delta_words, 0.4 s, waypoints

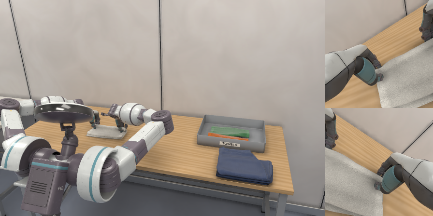R -316 966 1865, 0 99 12, 28 -11 95, 18, tips 22 39 152, 30 77 155, 6 78 155. L -527 966 1926, 8 100 6, -28 8 -96, 14, tips 22 -41 152, 30 -75 155, 6 -76 154. Base. Camera 1799, -1 40 92, 100 2 0

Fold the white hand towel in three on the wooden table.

R right 1 down 1 away 2 tipnear 1 open 5t500496500i500504500m500502500 L right 0 open 3t499502501i500501500m500500501 B500500500
